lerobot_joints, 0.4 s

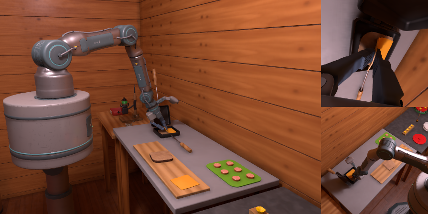R joints -36 72 89 60 -14 55, 595 350 40, 46 8 -89, 87 16 47, 2. Torso joints 454. Base. Camera 250 -1153 568, 20 95 -24, 98 -21 0
{"j1.pos": -36.2, "j2.pos": 72.4, "j3.pos": 89.2, "j4.pos": 59.5, "j5.pos": -13.8, "j6.pos": 54.5, "grip.pos": 2, "t1.pos": 453.8, "forward.pos": 0.0, "left.pos": 0.0, "turn_left.pos": 0.0}

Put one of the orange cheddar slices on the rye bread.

{"j1.pos": -36.0, "j2.pos": 72.2, "j3.pos": 89.7, "j4.pos": 58.3, "j5.pos": -13.9, "j6.pos": 55.5, "grip.pos": 0, "t1.pos": 453.8, "forward.pos": 0.0, "left.pos": 0.0, "turn_left.pos": 0.0}
